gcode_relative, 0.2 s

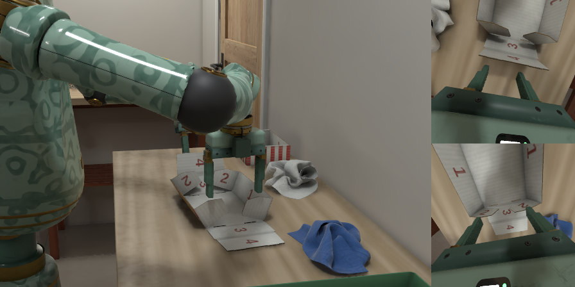R 446 -108 82, -1 0 -100, 100 7 -1, 94. L 446 185 62, 2 -37 -93, -100 -5 0, 60. Base. Camera 144 -1097 443, 25 94 -25, 97 -25 1

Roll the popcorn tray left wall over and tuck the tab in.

T2 G91 G1 X-0.8 Y-1.2 Z0.6
